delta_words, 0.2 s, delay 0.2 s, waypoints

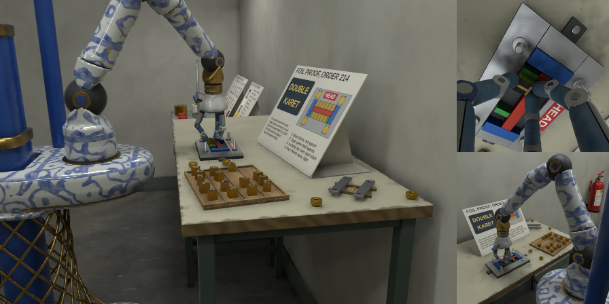R -52 317 1358, -1 100 8, 97 -1 22, 14, tips 0 -28 146, 5 5 146, -9 5 145. Base. Camera 359, 0 26 96, 100 2 0

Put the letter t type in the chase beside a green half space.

R left 1 down 1 away 6 tipnear 1 close 14t500508497i498494498m501496498 B500500500
